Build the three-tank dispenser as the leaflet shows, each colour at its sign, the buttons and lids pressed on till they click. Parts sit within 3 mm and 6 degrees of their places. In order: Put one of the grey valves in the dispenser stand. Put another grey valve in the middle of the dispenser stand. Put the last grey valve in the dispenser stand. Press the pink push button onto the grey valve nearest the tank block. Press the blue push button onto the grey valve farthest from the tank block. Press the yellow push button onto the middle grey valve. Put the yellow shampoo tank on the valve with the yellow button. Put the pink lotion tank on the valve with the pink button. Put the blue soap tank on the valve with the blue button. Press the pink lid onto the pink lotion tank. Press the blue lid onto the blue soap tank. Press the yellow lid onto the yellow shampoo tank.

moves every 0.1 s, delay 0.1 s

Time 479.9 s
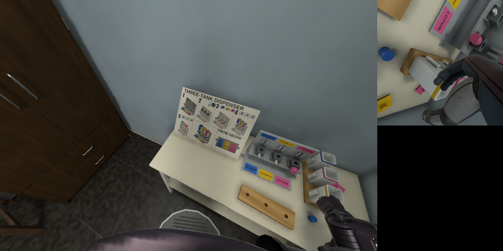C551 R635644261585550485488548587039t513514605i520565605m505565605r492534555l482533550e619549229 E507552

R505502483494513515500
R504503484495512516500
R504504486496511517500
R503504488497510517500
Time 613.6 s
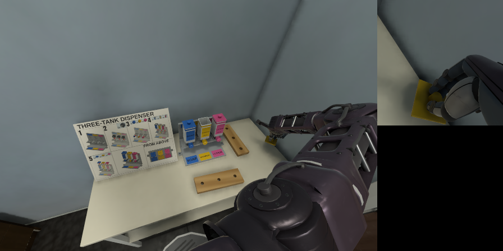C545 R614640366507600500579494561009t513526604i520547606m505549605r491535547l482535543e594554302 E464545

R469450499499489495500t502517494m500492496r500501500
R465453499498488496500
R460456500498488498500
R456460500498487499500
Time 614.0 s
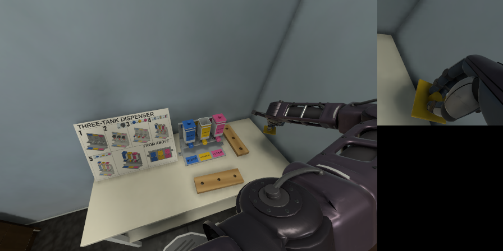C544 R602619366514599500568490573009t513526604i520547605m505549605r491536547l482535542e599545293 E464545

R452463500499486500500
R450468500499486501500
R448471501499485503500
R446475501498485503500
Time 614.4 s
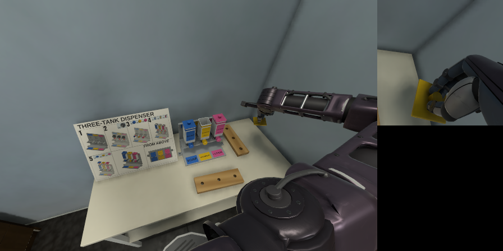C544 R583605367514599502552491585009t513526604i521547605m505549605r491536547l482535542e600542291 E464545

R444478501499484504500
R444482501499483505500
R443486501500482507500
R444490501500482507500
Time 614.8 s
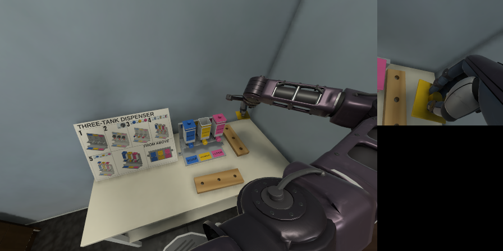C545 R560596367507600502532495595009t513526604i521547605m505549605r491536547l482535542e598545295 E464545

R445493501500482507500
R447497502501482507500
R447503502501487506500
R447510501500493503500
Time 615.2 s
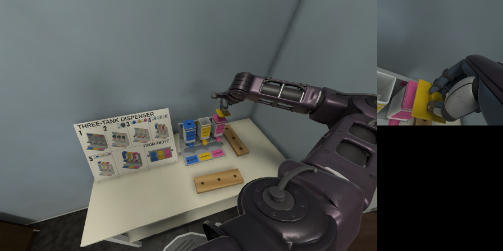C545 R538594368497600504507496600009t513526604i521547605m505549605r491536547l482535542e594549302 E464545

R454517501500498501500
R469521501
R484518500
R494509499
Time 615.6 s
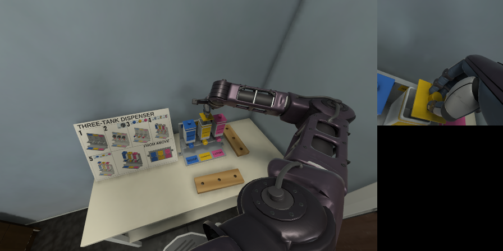C545 R522601369495600503504497600009t513526604i521547605m505549605r491536547l482535542e585558312 E464545

hold
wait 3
R500500499
hold
hold
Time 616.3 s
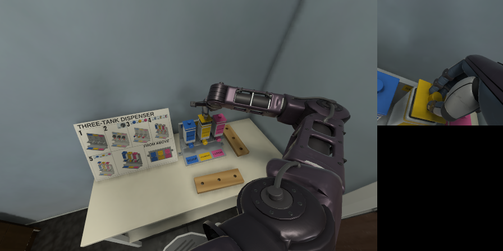C545 R521603369495600504504497600009t513526604i521547605m505549605r491536547l482535542e584559314 E464545

R500499500
Rt503517495
hold
R499501499
R499503499499500499500
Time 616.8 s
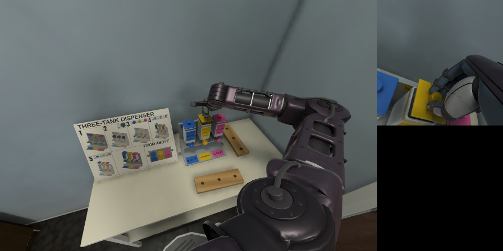C545 R521603369495600504504497600009t513526604i521547605m505549605r491536547l482535542e584559314 E464545

R499505499
R499505500
R500505500499500500500
R500504499
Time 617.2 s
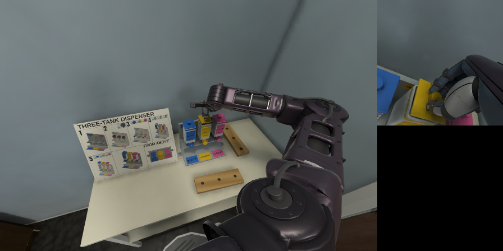C545 R521605369496600503504498600009t513526605i521547605m505549605r491536547l482535542e584559314 E464545

R499504499
R499505499
R499504499
hold
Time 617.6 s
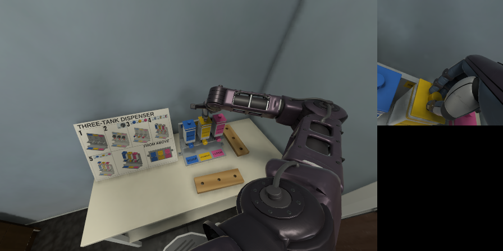C545 R521607369496600502504498600009t513526605i521547605m505549605r491536547l482535542e583560314 E464545

hold
hold
R499502499t503524490i497487495m499489495
R499504500t504529487i496485494m499487493
R499506500t504530486i496484493m499486493
